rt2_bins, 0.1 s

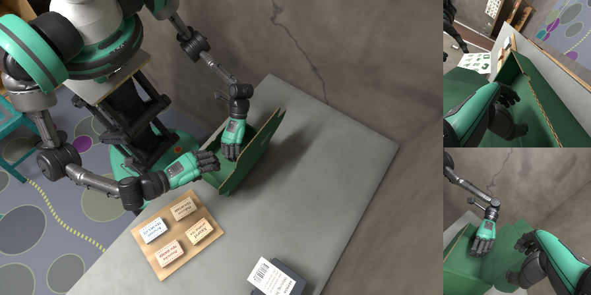R 519 -104 1011, 34 51 -79, 14 80 58, 49, tips 15 15 124, 21 79 125, 4 79 125, -13 79 121, -27 82 109. L 510 74 843, 37 2 -93, -6 100 -1, 48, tips 15 -16 125, 21 -79 125, 4 -79 125, -12 -79 121, -27 -81 109. Base. Camera 754 -345 1755, -28 38 -88, 80 61 1

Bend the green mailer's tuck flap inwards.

0 138 129 138 145 146 131 115 128 128 128 128 128 128 128 129 128 128 128 128 128 129 128 128 129 121 128 128 128 118 128 128 128 128 128 128 128 128 128 128 128 128 128 128 128 128 128 128
